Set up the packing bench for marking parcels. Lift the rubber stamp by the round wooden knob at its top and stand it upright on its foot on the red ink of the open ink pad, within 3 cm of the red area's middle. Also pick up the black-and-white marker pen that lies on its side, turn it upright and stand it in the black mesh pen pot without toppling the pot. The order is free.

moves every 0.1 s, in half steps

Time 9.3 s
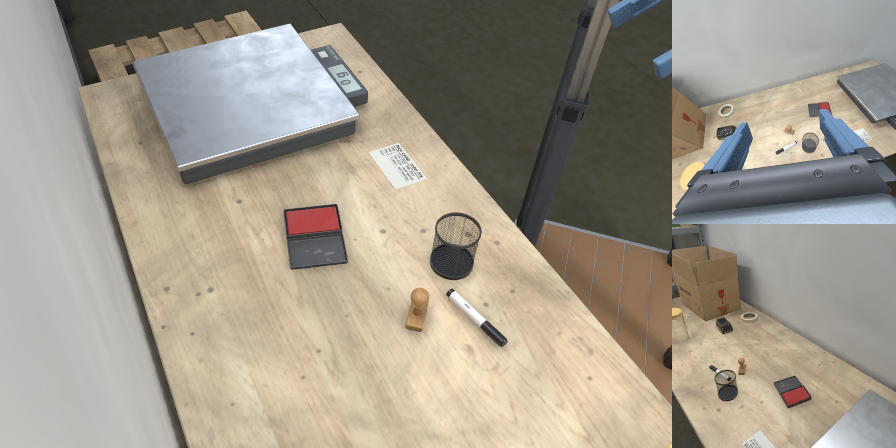C548 R589609425416552482476494597094e680626371

R501498502500500500460
R493504498500500500460
R483512489500500500460
R467526476
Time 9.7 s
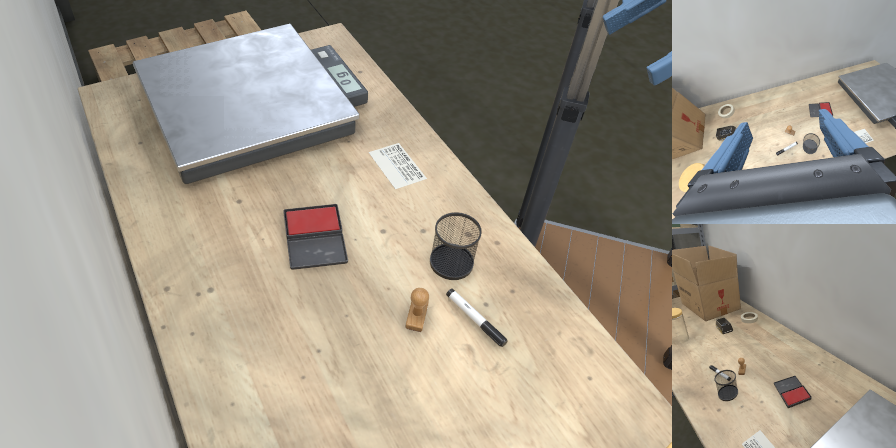C548 R587611423416552482476494597089e679627371

R451542461504498499500
R443556453511492496462
R444562451519484493500
R451558457524480491500
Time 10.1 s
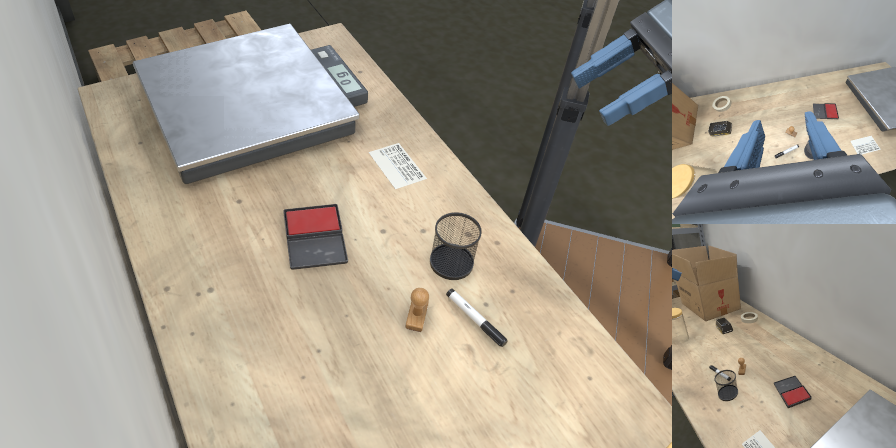C548 R576621414419556482470488595057e675637368

R460552464528478489500
R469546469530476488500
R472546472530476488500
R473546474530478488500
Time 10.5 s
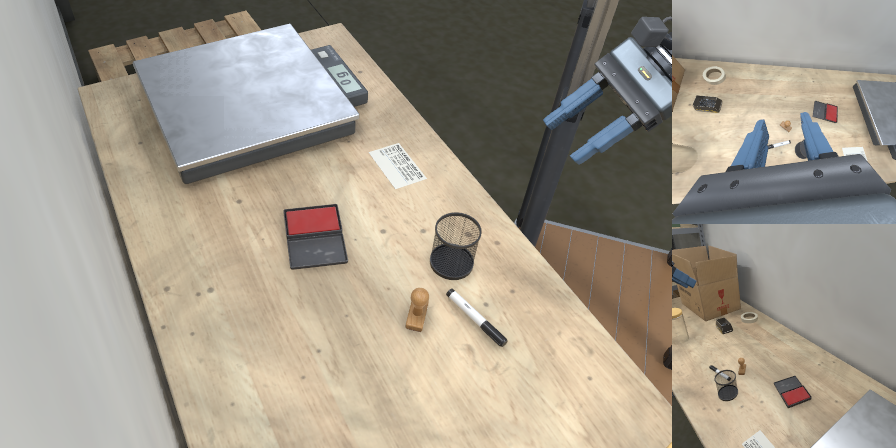C548 R568634406428567483452470583046e670641367

R473548474530478488500
R475548473530476488500
R475550475530476488500e483518500
R476550477530478488500
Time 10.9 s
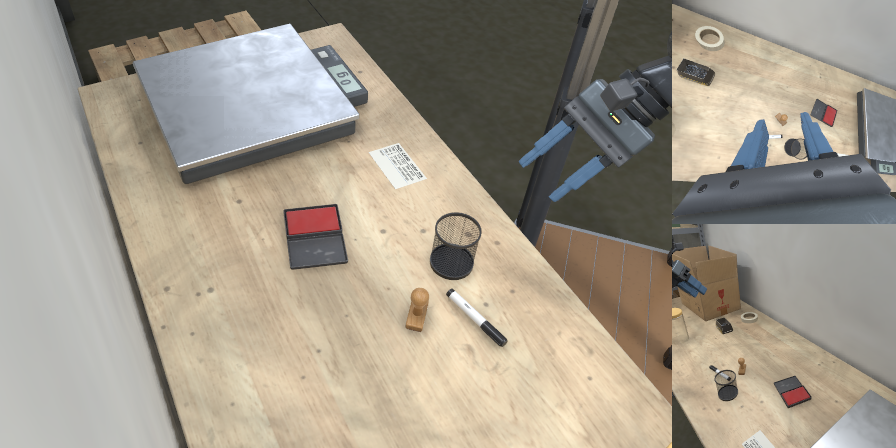C548 R562645400437577488437458565046e665646367

R479550478530478488500
R479550480530478488500
R479552480528478489500
R482554481528478489500
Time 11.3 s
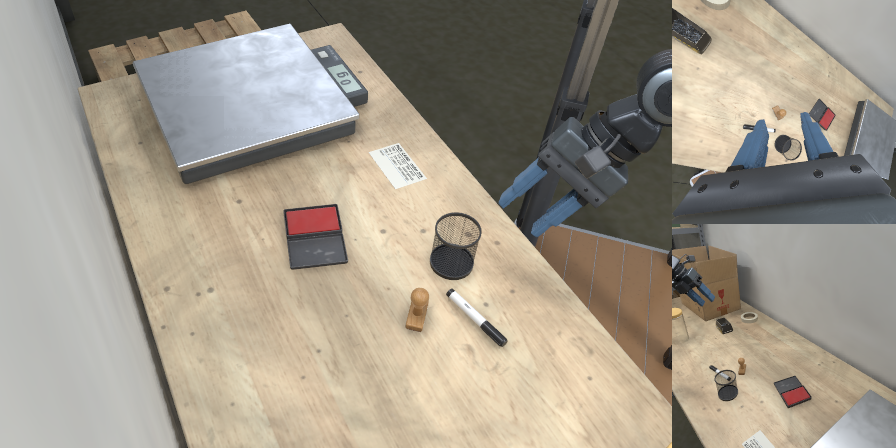C548 R558656395445583496424452544046e662653367

R485554482529478487500
R485554482529478487500
R485554484530478488500
R486556486530478488500
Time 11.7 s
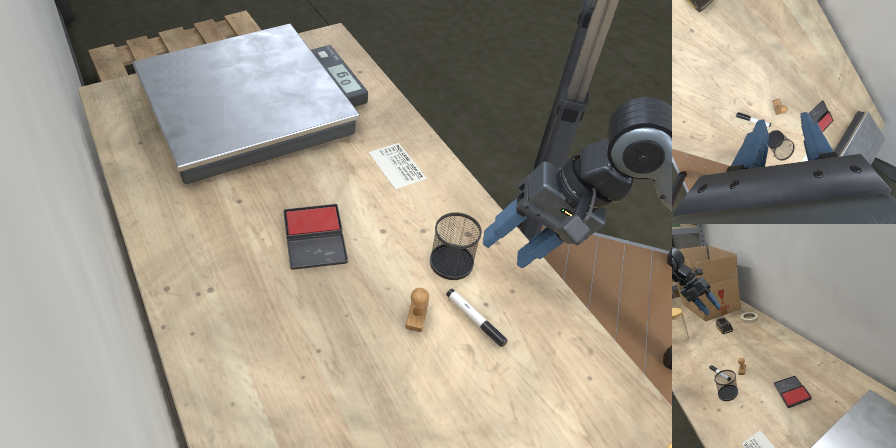C548 R555668391453588507414452520046e658661367

R489558487528476489500e497536503
R492558490528476489500
R495556491530478488500
R495558493530478488500
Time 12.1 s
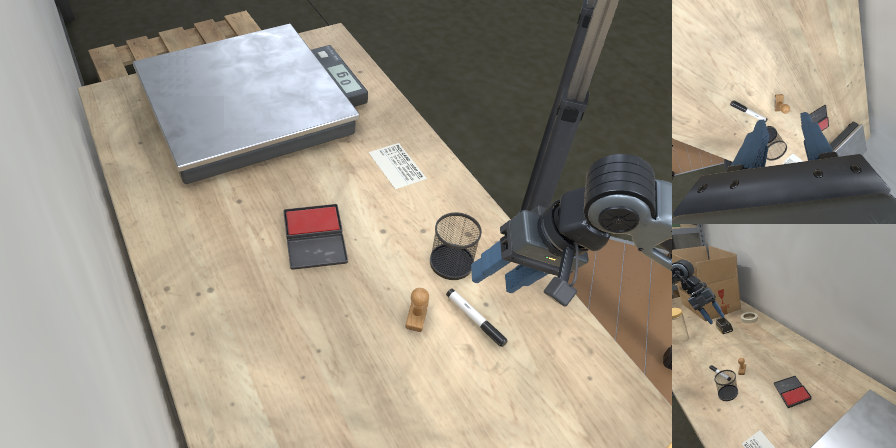C548 R553681388458589518409458496046e657669368

R496558495530478488500
R499560498530478488500
R501558502530478488500
R504558505527478487500e508544510
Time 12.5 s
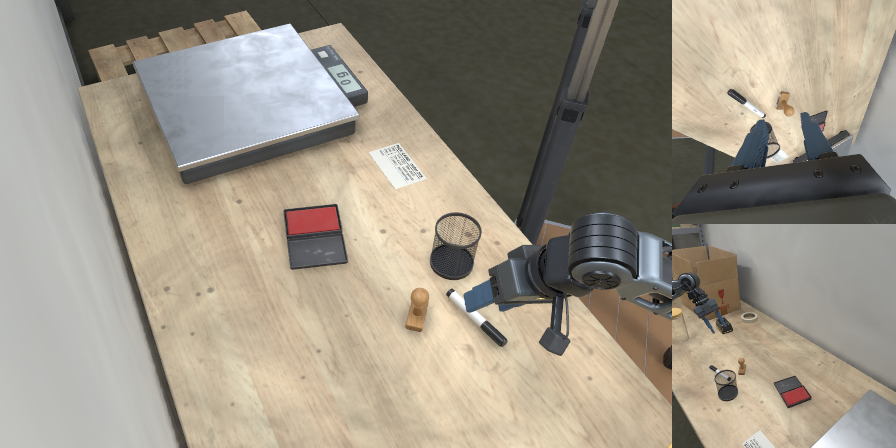C548 R552694388461587531409469473046e657680370

R508558505527478487500e513542510
R512558508530478488500e516548513
R514556514530476488500
R519560521530476488500
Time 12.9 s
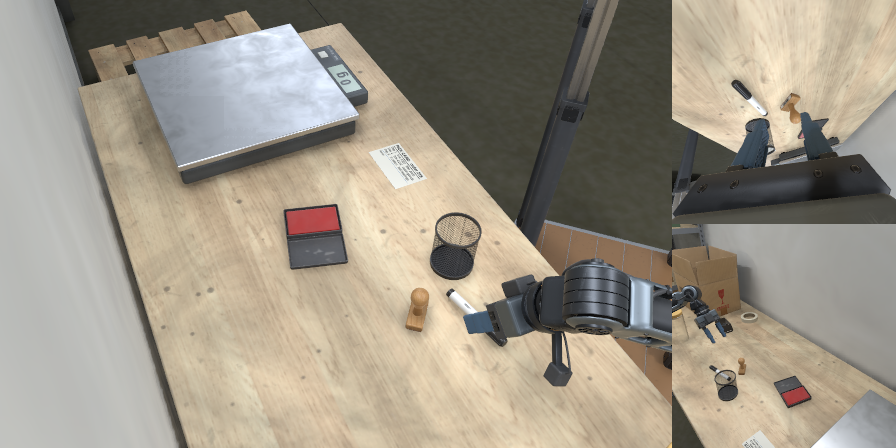C548 R555707389463582543413485453046e660689373

R528564528530478488500
R537566535524482491500
R545566543517488493500e550564530
R541552540509492496500e546550525
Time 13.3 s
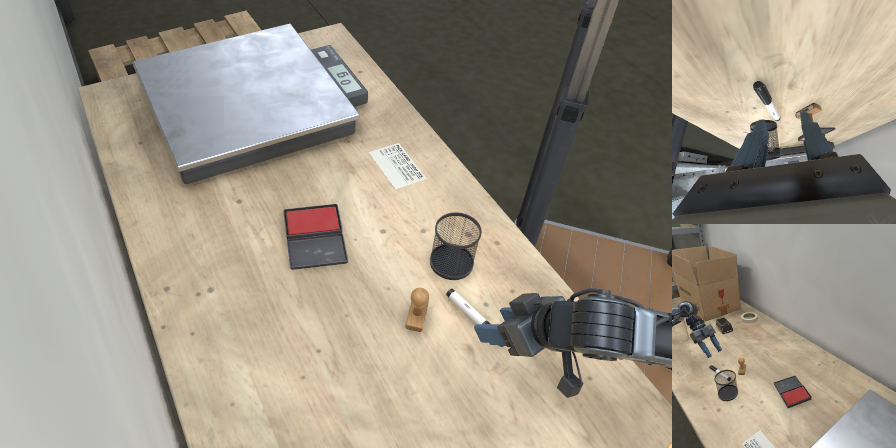C548 R563722396462577551419499441046e668704379

R531532529
R518516519502500499500
R509506512
R505502507
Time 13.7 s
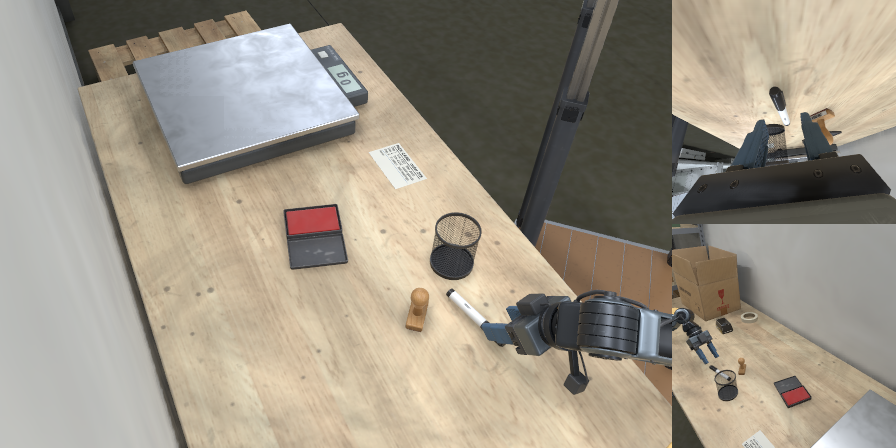C548 R566725400462576552419500441046e673709382

hold
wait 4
R500494504
hold
hold
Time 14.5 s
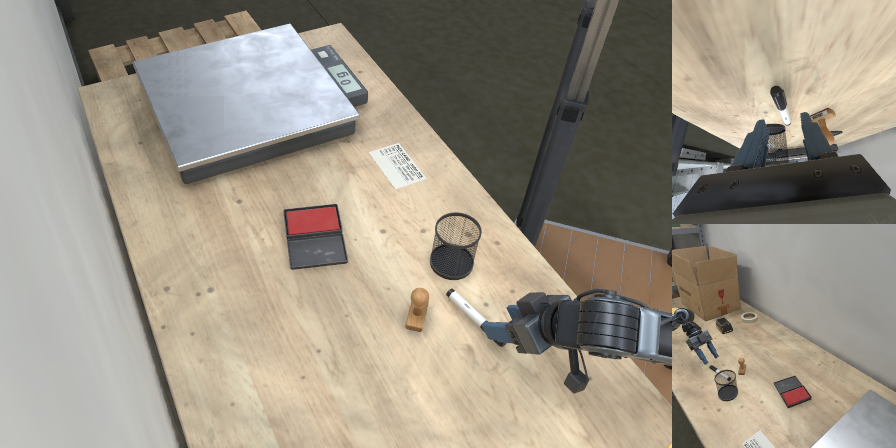C548 R566725400462576552419500441046e673709382

R501498502
R503506503
R505518507
R502534510499498498500
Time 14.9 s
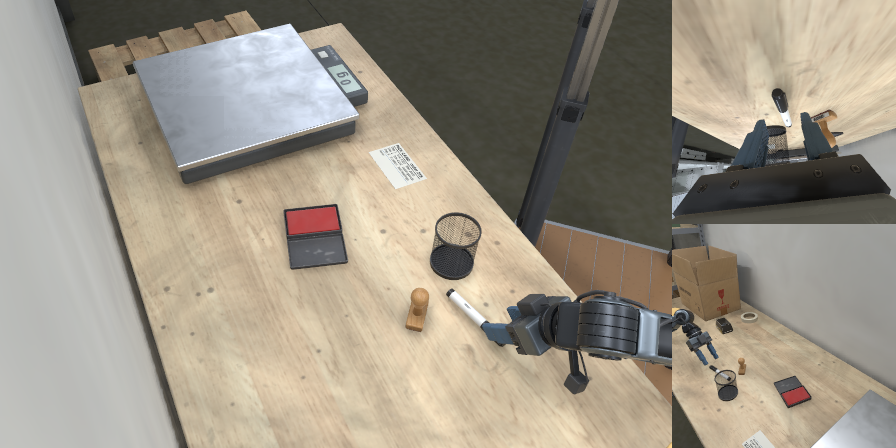C548 R567727400462576552419500441046e674710383

R498542511
R496538512498498501500
R497528510
R498514505
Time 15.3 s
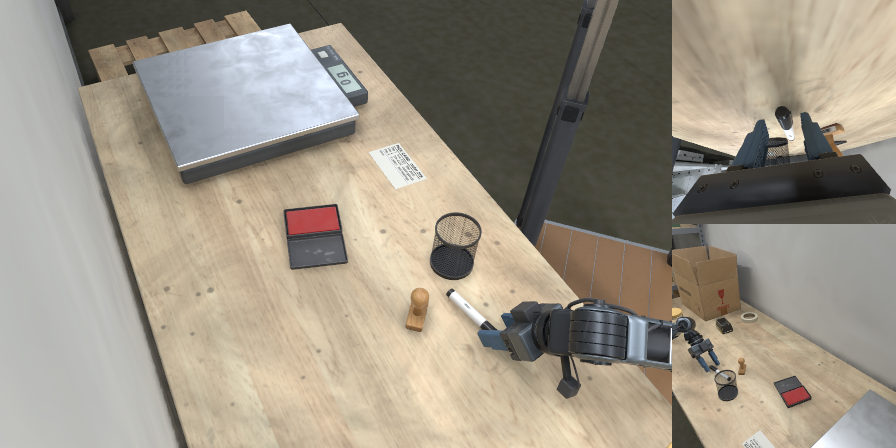C548 R566735402461577551420500440046e675715386

R499504503
R499500503
R499498503500500500460
R501498502500500500460
R501496502500500500460
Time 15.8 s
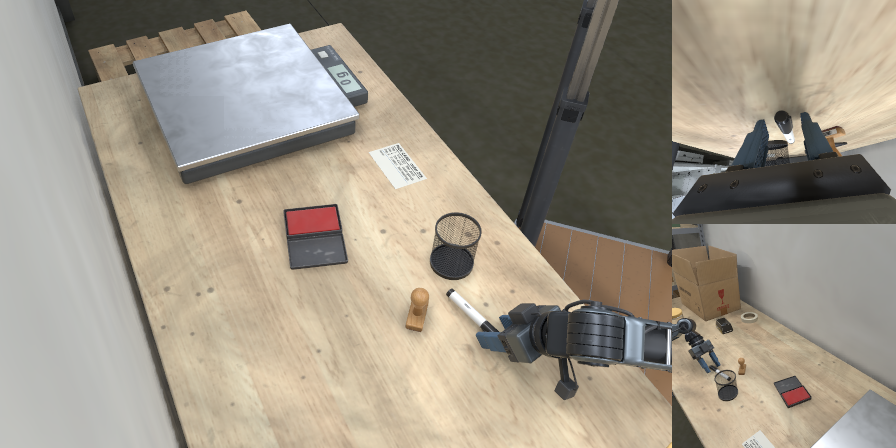C548 R566737402461577551420500440046e674716386

hold
hold
R501498502500500500460
hold
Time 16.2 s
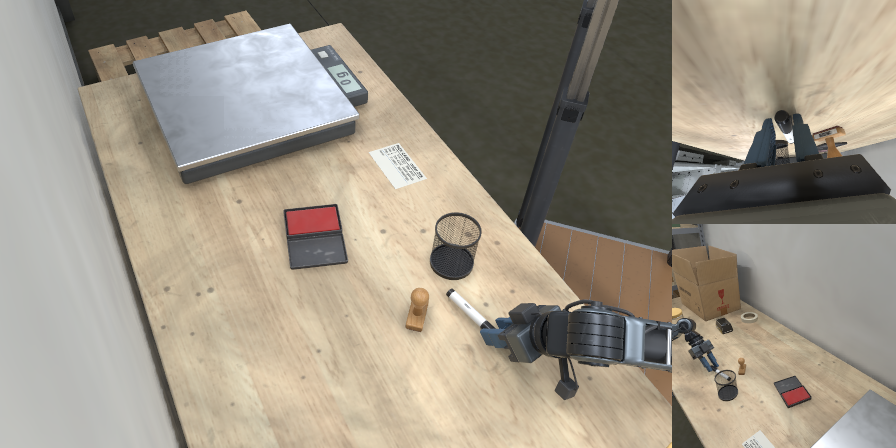C548 R566737402461577551420500440022e674716386

hold
hold
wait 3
R496488501
R494476500497500499500e492480486
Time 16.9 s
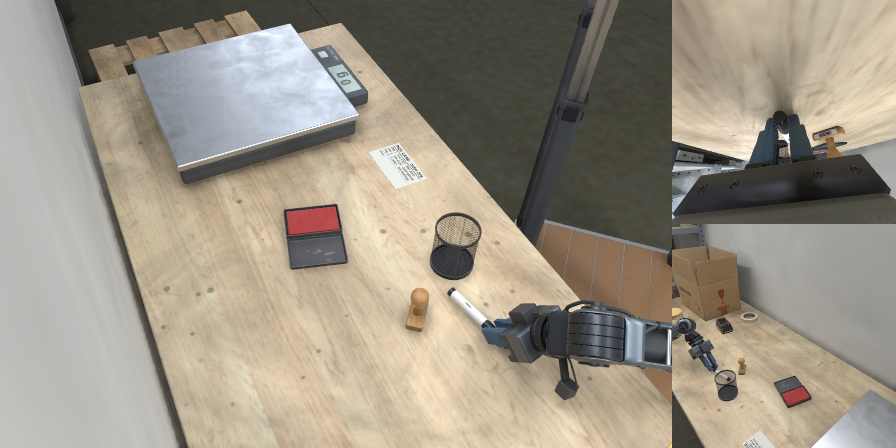C548 R566736402461577551420500440019e674715386

R487454499492506501500e481462473
R481438496484510502500
R480434497475516503500
R481442501471520503500
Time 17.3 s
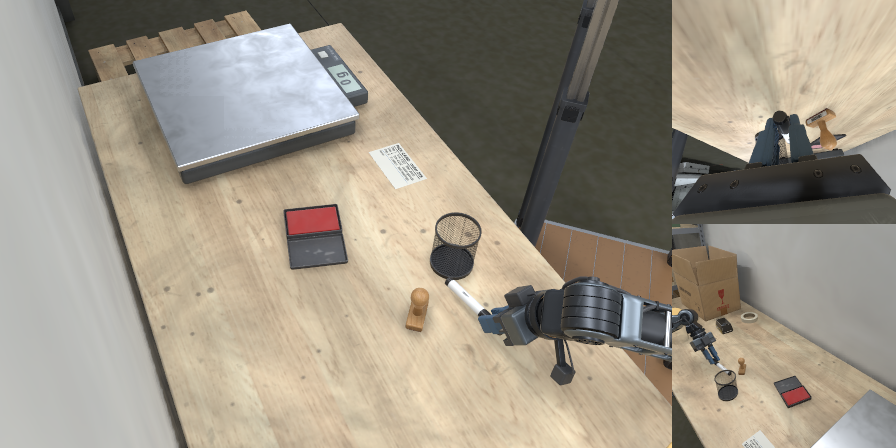C548 R562725402464582545416493446019e669706380

R484450502467522504500
R485454506467522504500
R486454508467520504500
R486454508467520504500
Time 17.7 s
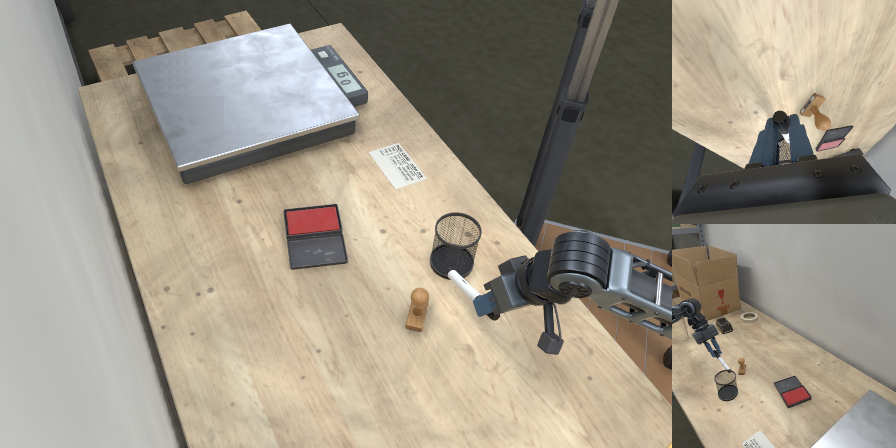C548 R559716402468590530409480463019e662694375

R486454508467522502500e467436481
R485454510467522502500e466436483
R484454513467522504500e465440488
R486454514469520503500
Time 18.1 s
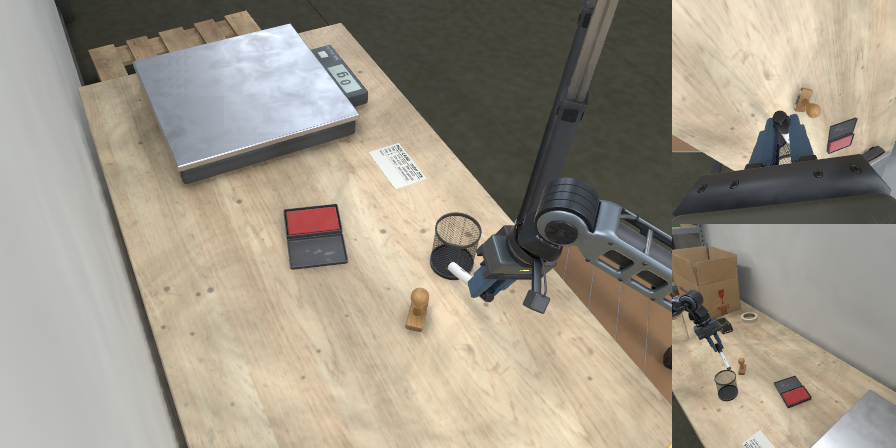C548 R556708404469594515406472481019e655681371

R487456516469520503500
R486456518467522504500
R486458520467522502500
R487458522467522502500
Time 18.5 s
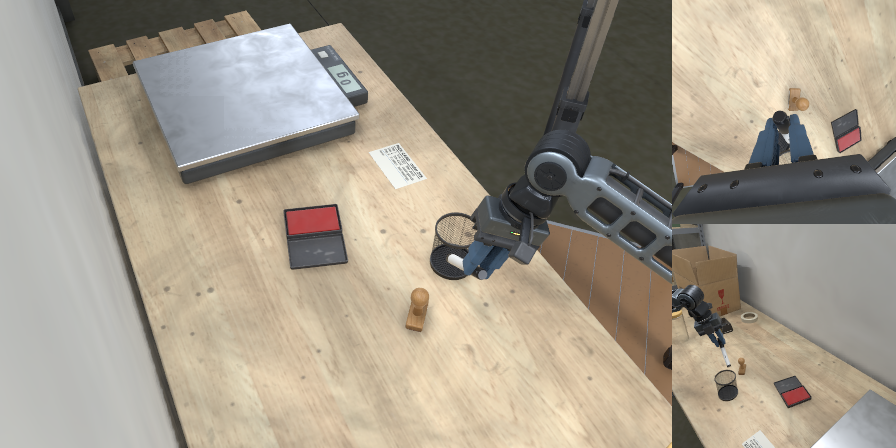C548 R552698408468595496405468505019e647670370

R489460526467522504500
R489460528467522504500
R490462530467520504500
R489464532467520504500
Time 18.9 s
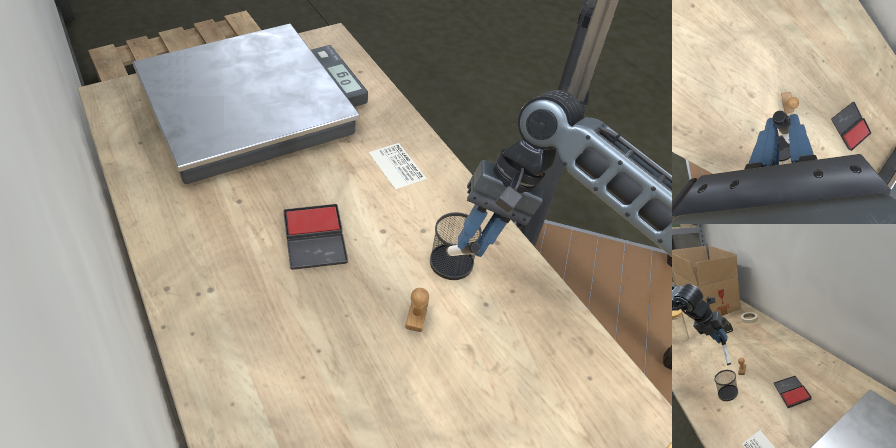C548 R550691412464591481408469525019e640659371

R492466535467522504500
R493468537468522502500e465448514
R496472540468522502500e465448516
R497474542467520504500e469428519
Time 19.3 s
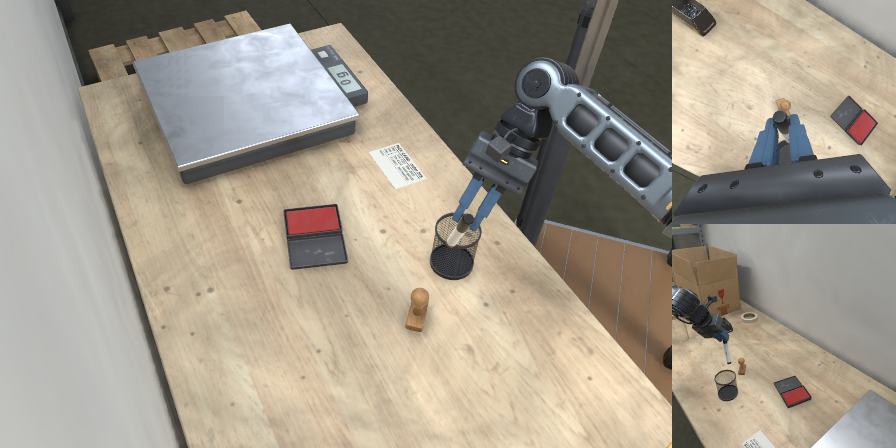C548 R548685419458584466414475545019e632648374

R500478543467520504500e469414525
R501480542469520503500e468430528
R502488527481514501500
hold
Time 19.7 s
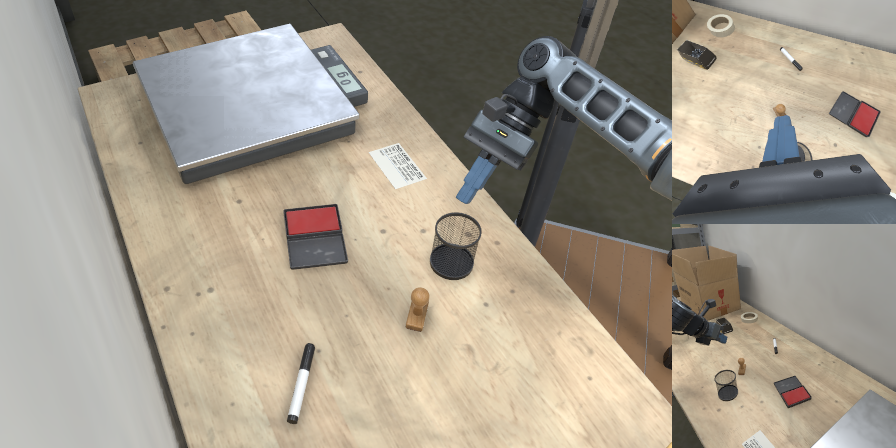C548 R548681428450574455423486562000e626635379

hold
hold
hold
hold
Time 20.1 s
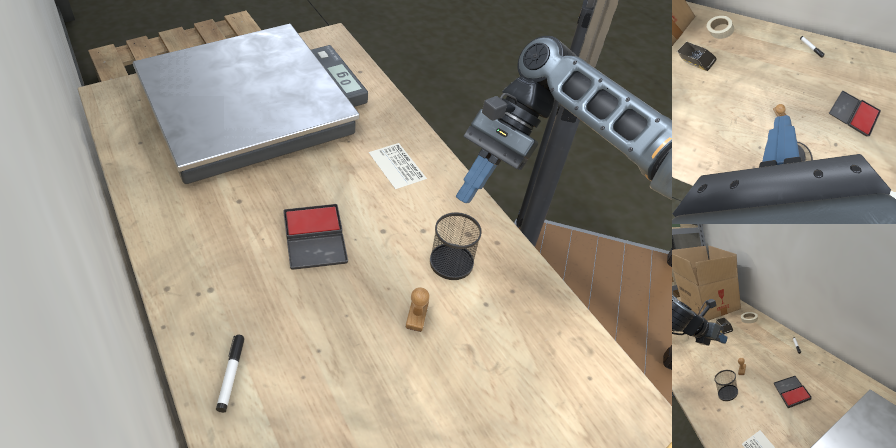C548 R548681428450574455423486563000e626635379

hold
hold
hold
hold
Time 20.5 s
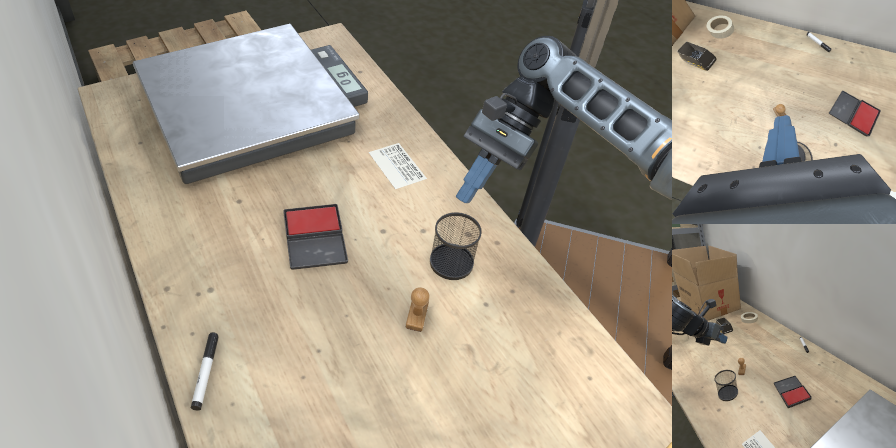C548 R548681428450574455423486563000e626635379

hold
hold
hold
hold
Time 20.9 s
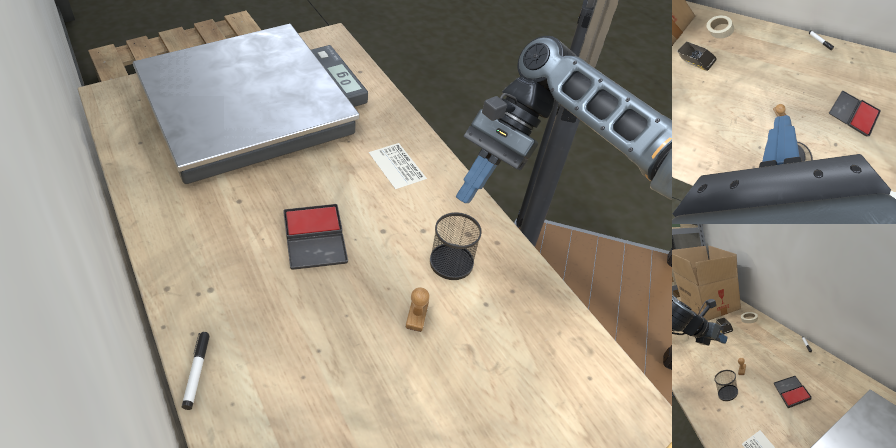C548 R548681428450574455423486563000e626635379

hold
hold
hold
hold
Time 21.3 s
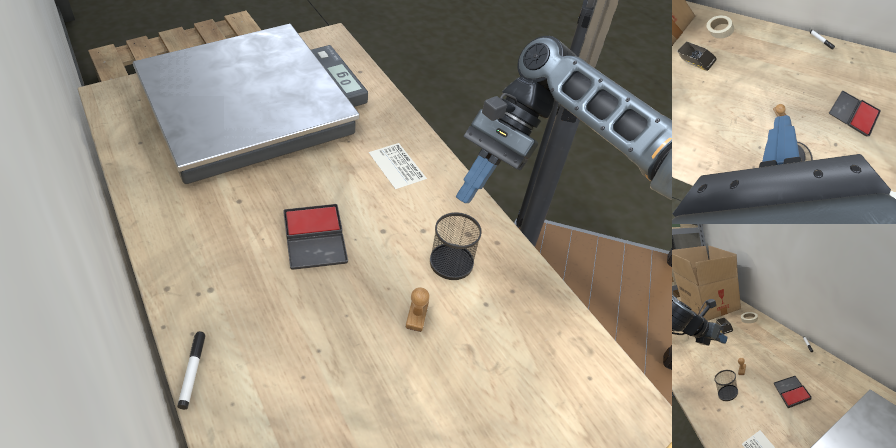C548 R548681428450574455423486563000e626635379

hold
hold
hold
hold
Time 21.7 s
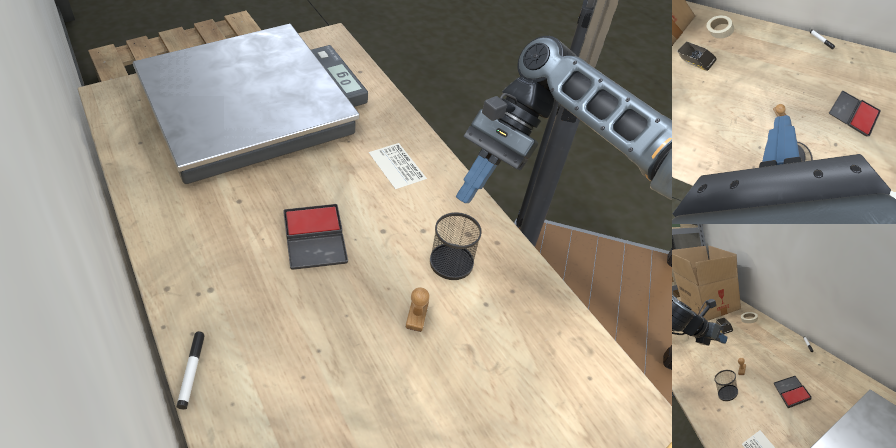C548 R548681428450574455423486563000e626635379

R494500496496502501540
R485502489494504502540
R474504482489510504540
R468506478482516505540
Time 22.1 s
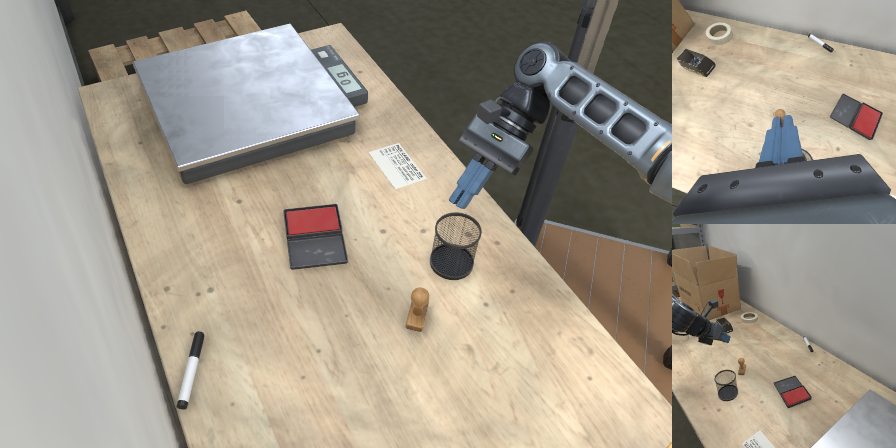C548 R546682426448572454425487565003e627636379

R462508474479520506540
R458508474477522507540
R459508473478520509539
R465506477481518507500
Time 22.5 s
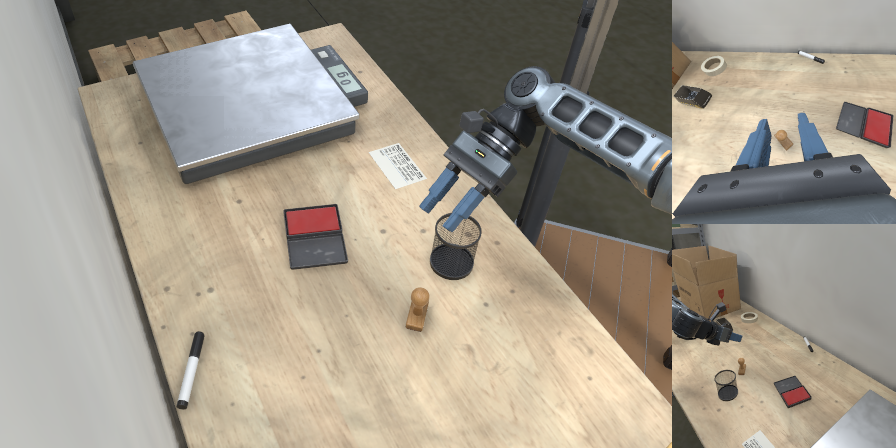C548 R536684420437561451436496577043e628636378

R474504482487512505500
R483502489493506503500
R490500495496504501500
R495498498
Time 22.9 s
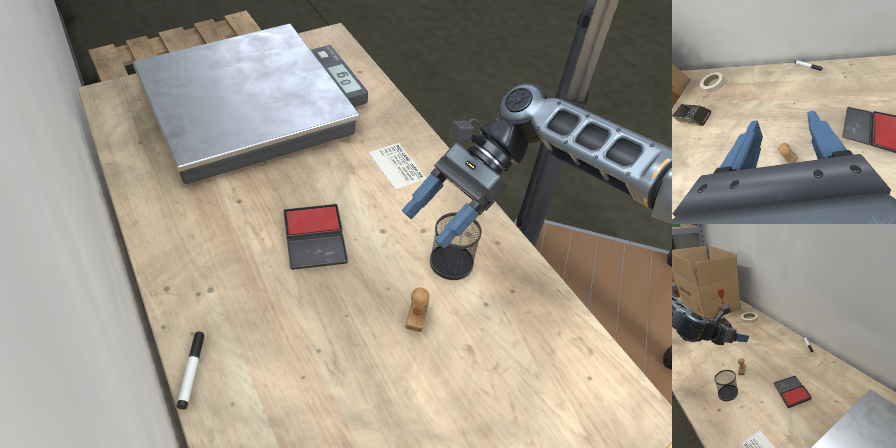C548 R532686417433556451441500581064e628637378

hold
hold
R501496502
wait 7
R502498499504498499500
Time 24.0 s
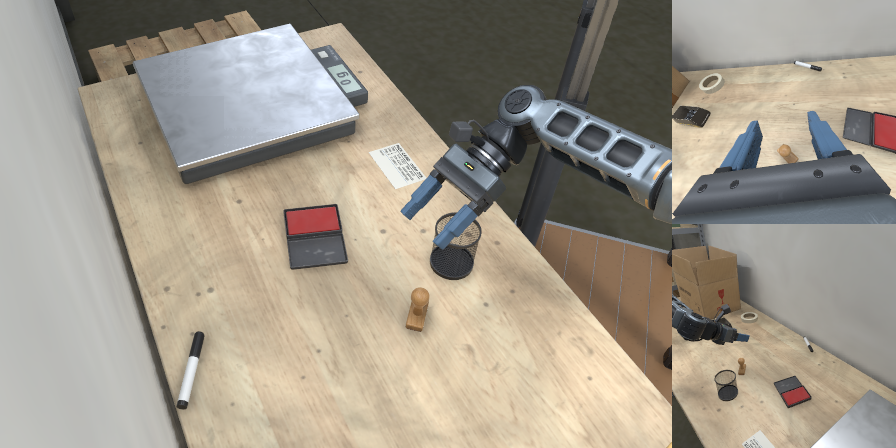C548 R531686417433556452442500581064e628637378

R503500497509494495500
R502502495515490490500
R502502495520486486500
R505502496525482482500
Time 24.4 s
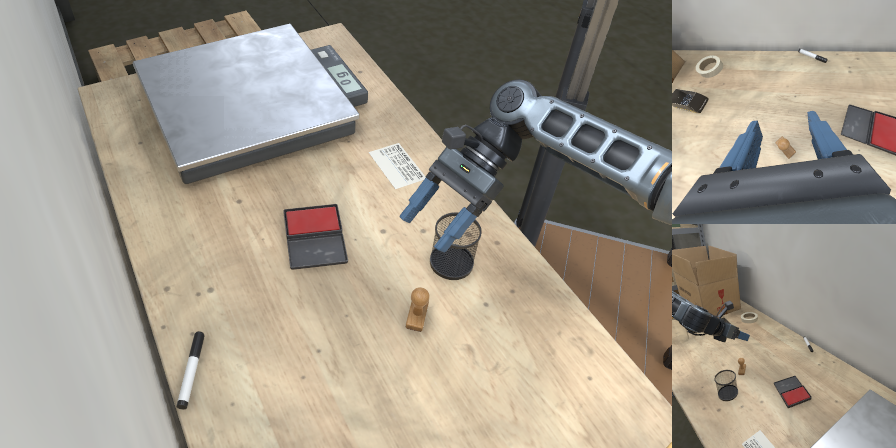C548 R531686415442567454435495576064e628637378

R506504498526480479500
R506504498528480478500e491502504
R505502496529480480500
R505500496527480481500
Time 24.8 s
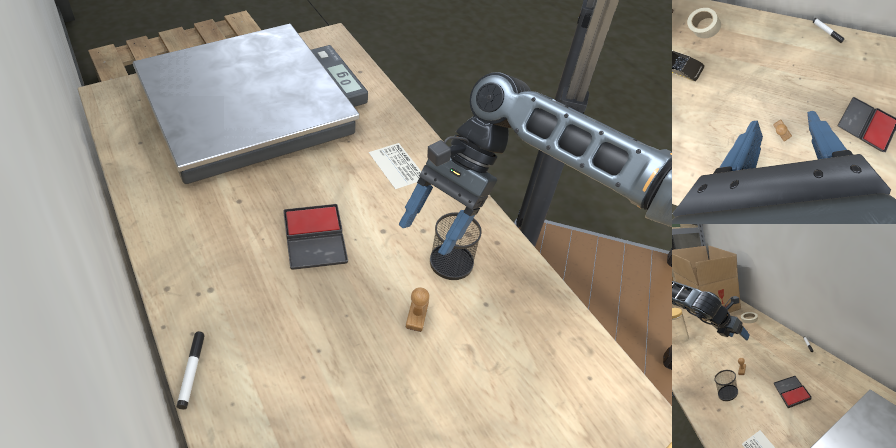C548 R532688414459583462423491564064e626638379

R506502498527480481500
R506502500529480480500
R506500500529480480500
R506500498528482478500
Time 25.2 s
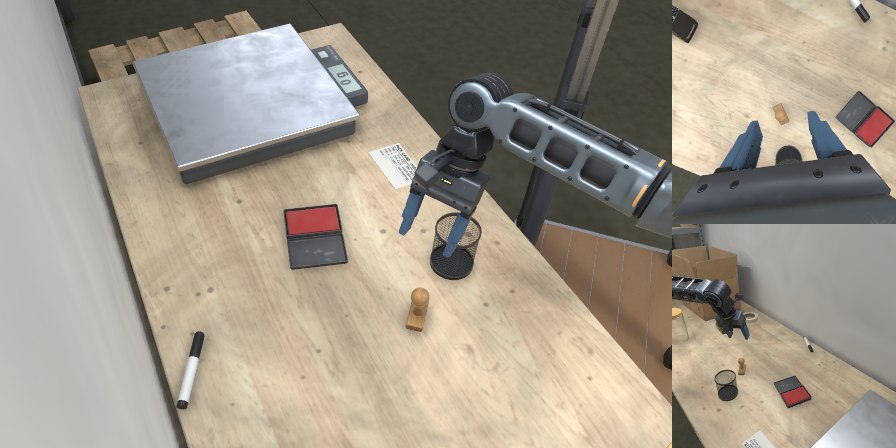C548 R533689413476594476414491550064e623641379

R504500499528482478500
R504500500529480480500e484508508
R505498502527480481500
R506496500525482482500
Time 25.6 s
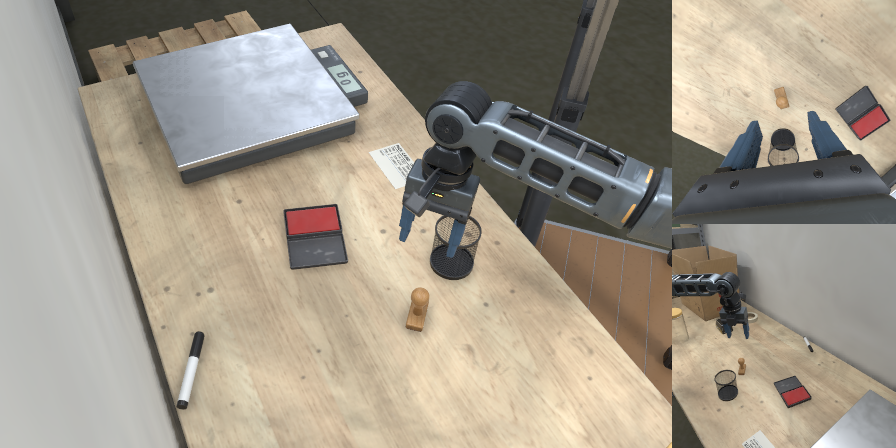C548 R534689413493600494407496536064e620643381

R504496500523484482500
R503498497516488487500
R501498497510492492500
R501498497505496496500
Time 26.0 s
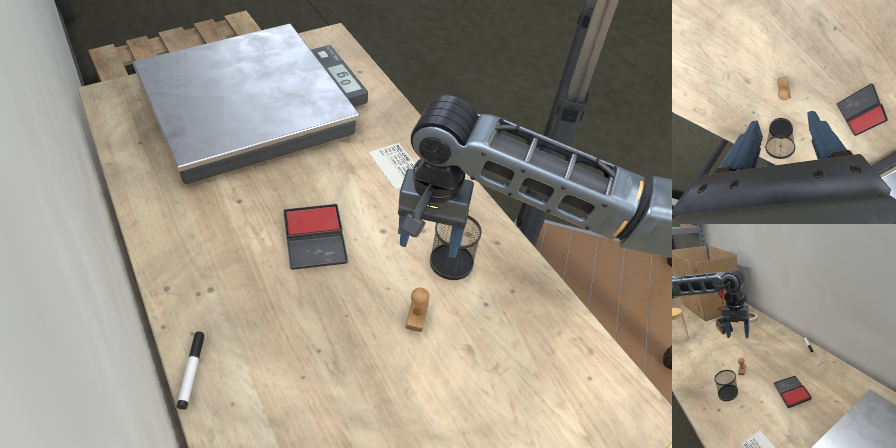C548 R534689412501600504404500529064e618646382

R500496500502498499500
hold
hold
hold
R503504501
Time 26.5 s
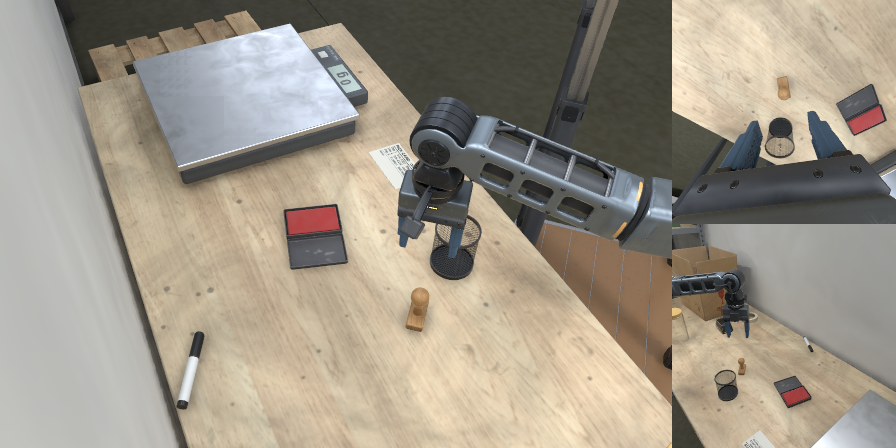C548 R534689412501600505404500528064e618646382

R503520501e500522500
R501536502e500540500
R501548502e500552500
R501554502e500554500
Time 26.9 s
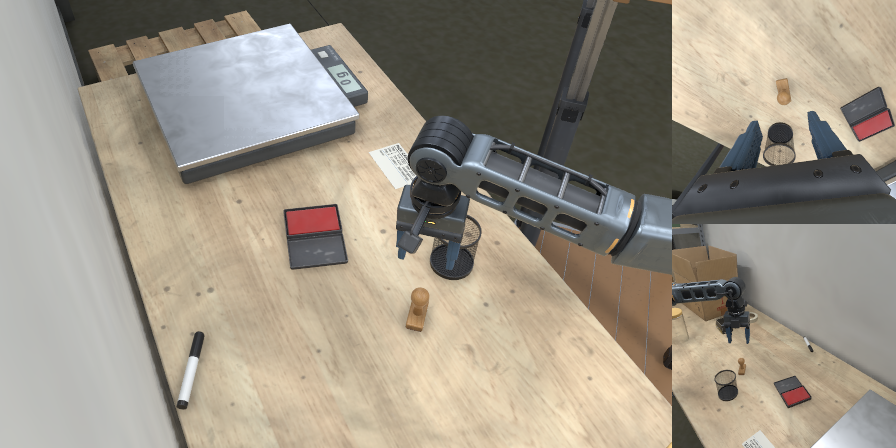C548 R534697412501600505404500528064e618653382

R503552501e502552499
R503544501e500548500
R501542502e500548500
R501540502e500546500
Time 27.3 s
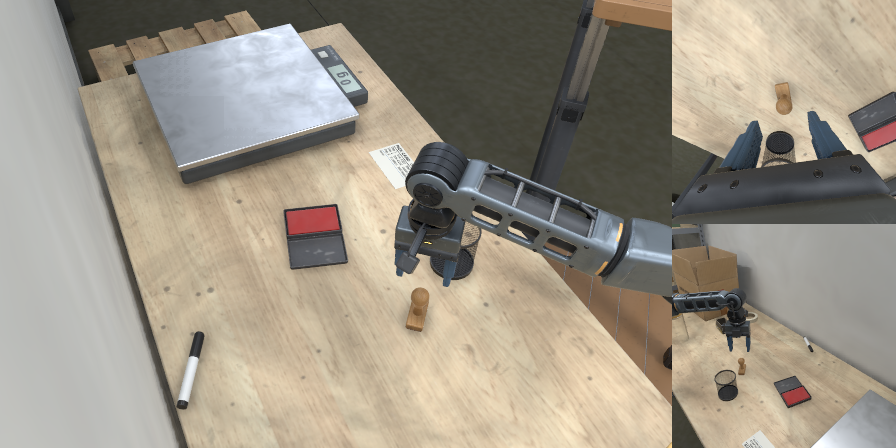C548 R534709412501600505404500528064e618664382

R501540502e500544500
R503534501e500540500
R503524501e499530503
Re500516500
